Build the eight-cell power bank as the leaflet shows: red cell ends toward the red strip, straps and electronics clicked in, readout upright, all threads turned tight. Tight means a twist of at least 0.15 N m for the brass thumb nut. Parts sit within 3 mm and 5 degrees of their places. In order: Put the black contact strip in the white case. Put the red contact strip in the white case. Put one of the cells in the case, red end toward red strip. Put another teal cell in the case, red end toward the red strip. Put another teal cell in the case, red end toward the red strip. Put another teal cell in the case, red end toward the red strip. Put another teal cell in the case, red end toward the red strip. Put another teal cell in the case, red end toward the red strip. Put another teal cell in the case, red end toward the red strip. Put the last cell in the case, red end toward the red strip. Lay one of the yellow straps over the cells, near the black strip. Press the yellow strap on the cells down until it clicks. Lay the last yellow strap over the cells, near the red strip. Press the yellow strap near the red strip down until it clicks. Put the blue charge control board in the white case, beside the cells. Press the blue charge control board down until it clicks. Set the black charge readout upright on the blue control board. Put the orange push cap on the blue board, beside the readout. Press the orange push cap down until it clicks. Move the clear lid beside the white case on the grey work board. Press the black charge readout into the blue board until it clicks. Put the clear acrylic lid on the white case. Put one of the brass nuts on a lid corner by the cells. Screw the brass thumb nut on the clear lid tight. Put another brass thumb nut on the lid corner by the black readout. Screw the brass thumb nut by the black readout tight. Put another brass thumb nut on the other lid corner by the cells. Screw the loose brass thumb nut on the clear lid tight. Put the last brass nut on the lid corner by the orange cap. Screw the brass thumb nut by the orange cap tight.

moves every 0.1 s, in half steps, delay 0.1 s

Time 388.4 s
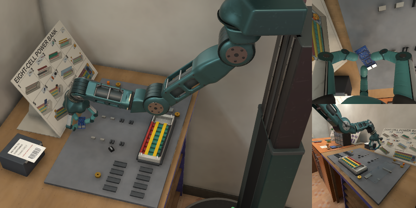C543 R424802541500600500559500419034t500475636i523513636m479512636e499748517

hold
hold
R500490500e500490500
R500474500e500474500
R500456500e500460500
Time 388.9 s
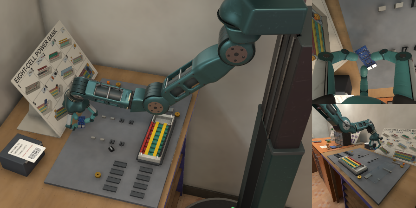C543 R423800541500600500559500419034t500475636i523513636m479512636e499747517

R502448500e500456500
R502448500e500456500
R500456500e500456500
R500468500e500458500
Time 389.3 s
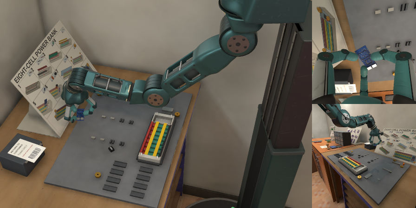C543 R424790541500600500559500419034t500475636i523513636m479512636e499738517

R500484500e502472500
hold
hold
hold
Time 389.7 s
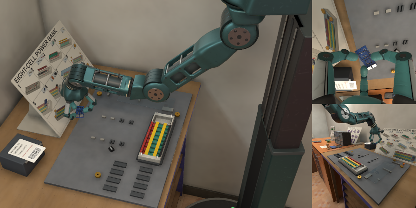C543 R424787541500600500559500419034t500475636i523513636m479512636e499732517

hold
R514510500500528500500
R530520503500556500500
R540526505500572500500
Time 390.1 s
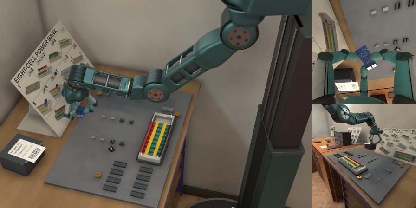C543 R426788541500600500547500412034t500475636i523513636m479512636e499733517

R540526505500572500500
R538526504500574500500
R537526506500574498500
R537520506500574498500
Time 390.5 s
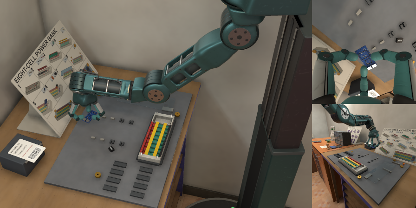C543 R434794542499600500497500400034t500475636i523513636m479512636e499733516

R537516506500572500500
R535508506500572500500
R531504507498572500500
R520500512498574500500
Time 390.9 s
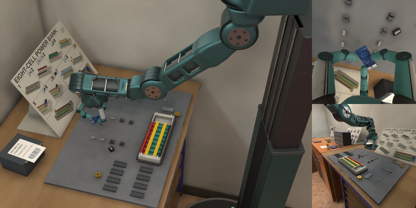C543 R441797544499600500447500415034t500475636i523513636m479512636e497731518

R512500514500574498500
R508498515500572498500
R510500514500572500500
R512500514500574500500
